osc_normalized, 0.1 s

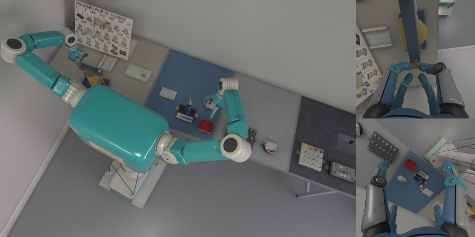R 338 -363 1281, 0 0 -100, 0 100 0, 126, tips 0 -73 123, 72 0 123, 0 72 123, -72 0 123. L 292 518 1083, -1 0 -100, -70 -72 1, 21, tips 0 18 122, 17 0 124, 0 -17 124, -17 0 123. Base. Camera -293 -350 2419, 38 10 -92, 47 -88 10

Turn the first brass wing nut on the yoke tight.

[0.000, 0.000, 0.000, 0.000, 0.000, 0.000, -1.00, 0.000, 0.000, 0.000, 0.000, 0.000, 0.000, 0.000, 0.000, 0.000, 0.000, 0.000, 0.000, -0.004, -0.005, 0.001, 0.002, 0.009, 0.318, 0.66, 0.000, 0.000, 0.000, 0.000, 0.000, 0.000, 0.000, 0.000, 0.000, 0.000, 0.000, 0.000, 0.000, 0.000, 0.000]
